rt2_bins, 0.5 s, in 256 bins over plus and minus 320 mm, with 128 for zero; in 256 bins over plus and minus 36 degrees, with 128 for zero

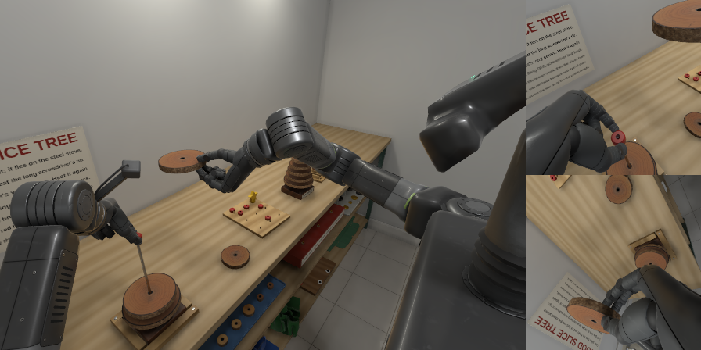R 524 -62 387, 97 26 0, 0 0 -100, 8, tips 15 34 124, 24 57 125, 7 57 125, -10 43 56, -22 42 51. L 573 98 269, -9 -40 -91, -96 26 -2, 8, tips 15 -30 124, 15 -62 125, 6 -44 69, -10 -41 61, -21 -40 55. Base. Camera 99 298 646, 52 -72 -46, -80 -60 2

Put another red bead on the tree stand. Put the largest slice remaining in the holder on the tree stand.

0 128 128 128 128 128 128 255 129 128 128 128 129 128 128 128 128 128 128 128 128 128 128 128 128 100 128 128 128 255 127 128 128 128 128 128 128 128 128 128 128 128 128 128 128 128 128 128
